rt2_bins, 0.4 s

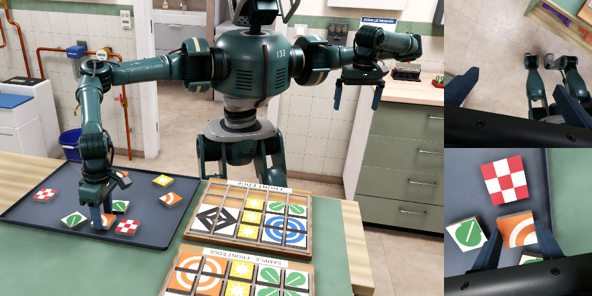R 428 -535 31, 0 -1 -100, 90 -44 1, 47. L 320 241 244, 0 1 -100, -22 -98 0, 110. Base. Camera 1247 -456 640, -85 25 -46, 26 96 3

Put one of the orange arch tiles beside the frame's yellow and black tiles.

0 128 160 150 128 128 91 167 128 128 128 128 128 128 0 128 128 128
